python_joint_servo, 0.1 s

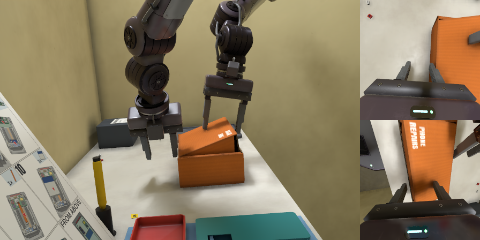R joints 16 55 -63 109 -42 -51 18, 333 -201 93, 21 1 -98, 98 1 21, 70. L joints 60 -8 -118 39 -31 15 56, 480 -131 60, -2 -47 -88, -100 0 3, 49. Torso joints 943. Base. Camera 417 639 278, 2 -98 -19, -100 0 -8
right.servo_j([0.275, 0.956, -1.097, 1.911, -0.739, -0.883, 0.315])
right.gripper.move(0.070)
left.servo_j([1.048, -0.134, -2.057, 0.681, -0.536, 0.264, 0.975])
left.gripper.move(0.049)
torso.move(0.943)
base.move(0.000, 0.000, 0.000)

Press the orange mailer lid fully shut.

right.servo_j([0.289, 0.909, -1.065, 1.855, -0.881, -0.859, 0.382])
right.gripper.move(0.069)
